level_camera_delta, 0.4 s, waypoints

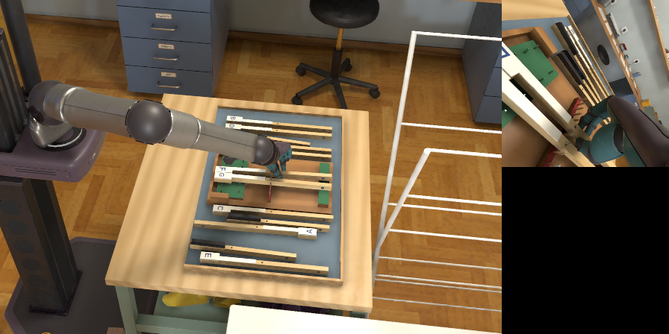R 114 1395 1334, 36 93 -2, 8 -1 100, 7, tips 15 35 124, 24 57 125, 6 57 125, -10 43 56, -22 41 51. Base. Camera 1456, 1 72 70, 100 -2 0

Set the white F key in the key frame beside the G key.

R500500500500500500504t500496500i500503500m500503500r500500500l501500501
